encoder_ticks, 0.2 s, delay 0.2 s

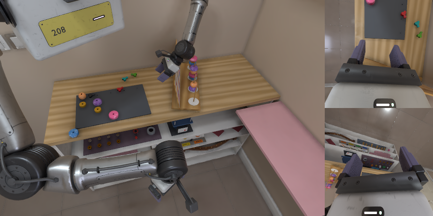R joints 43 14 -63 82 44 -93 55, 506 -42 1082, 0 0 -100, 0 -100 0, 94. L joints -4 82 -65 125 91 -40 74, 87 315 1071, -37 -55 -75, -83 56 0, 63. Torso joints 663. Base. Camera 630 -195 1679, -46 45 -76, 69 73 1
2538,2208,1332,2981,2544,989,2677,94,2005,2987,1307,3467,3085,1591,2891,63,663,0,0,2048

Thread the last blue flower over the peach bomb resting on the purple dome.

2538,2209,1333,2984,2545,988,2678,94,1978,2813,1247,3507,2731,1615,3259,63,662,0,0,2048
